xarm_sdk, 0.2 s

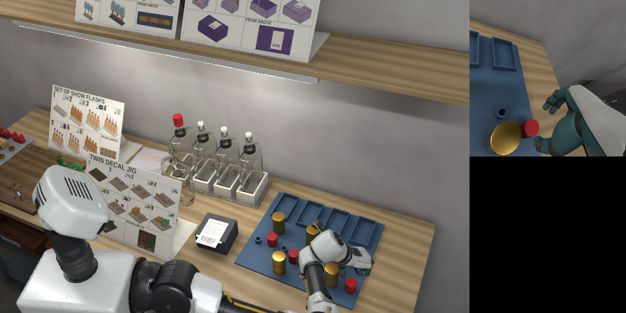R 369 -604 105, 0 0 -100, 46 -89 0, 47, tips 15 16 124, 24 78 125, 6 78 125, -10 40 66, -21 39 60. Base. Camera -517 -452 1328, 75 15 -65, 13 -99 -8
arm.set_servo_cartesian([368.6, -603.7, 105.1, -179.9, 0.1, 27.6])
arm.set_gripper_position(419)
arm.move_thumb(14.9, 15.6, 124.2)
arm.move_index(23.7, 77.7, 125.1)
arm.move_middle(6.4, 78.0, 124.9)
arm.move_ring(-9.6, 39.8, 66.3)
arm.move_little(-21.4, 38.7, 59.6)
base.move(0.0, 0.0, 0.0)

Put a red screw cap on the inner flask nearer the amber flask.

arm.set_servo_cartesian([369.4, -604.1, 92.4, -179.8, 0.1, 27.6])
arm.set_gripper_position(420)
arm.move_thumb(14.9, 15.9, 124.2)
arm.move_index(23.7, 77.5, 125.1)
arm.move_ring(-9.6, 39.8, 66.4)
arm.move_little(-20.7, 39.2, 59.8)
base.move(-0.2, -0.1, 0.0)
